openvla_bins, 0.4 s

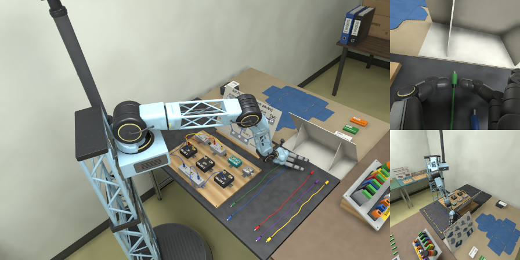R 594 170 1815, 70 14 70, 63 34 -70, 17, tips 0 -21 157, 30 123 159, 0 19 160, -30 123 158. Camera 1393, -11 -75 -66

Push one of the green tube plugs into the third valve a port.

128 127 128 128 128 128 23 128 130 128 128 128 128 128 126 129 128 128 128
